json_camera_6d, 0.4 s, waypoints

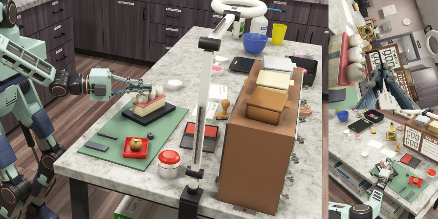R -60 -77 1306, 100 3 5, 5 -88 -47, 3. Base. Camera 701, 5 -87 -48
{"arm": {"position": [-0.060, -0.077, 1.306], "rotation": [-0.027, -0.474, 0.880, 0.046, -0.880, -0.472], "gripper": 0.003}, "base": [0.000, 0.000, 0.000]}

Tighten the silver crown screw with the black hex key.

{"arm": {"position": [-0.058, -0.073, 1.305], "rotation": [-0.110, -0.472, 0.875, 0.050, -0.882, -0.469], "gripper": 0.000}, "base": [0.000, 0.000, 0.000]}
